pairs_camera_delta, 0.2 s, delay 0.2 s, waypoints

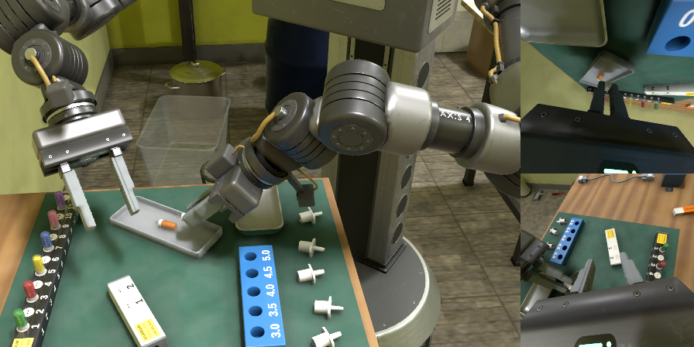R -185 48 726, 40 91 -13, -85 31 -43, 46. L -90 55 816, -69 51 52, -19 57 -80, 11. Camera 563, -1 -82 -57

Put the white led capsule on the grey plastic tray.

R: position x=+0 y=+0 z=+1 rotation rx=-0.2 ry=+0.1 rz=+0.0 | L: position x=+0 y=+12 z=+9 rotation rx=-0.5 ry=+0.3 rz=+0.2 grip=-10
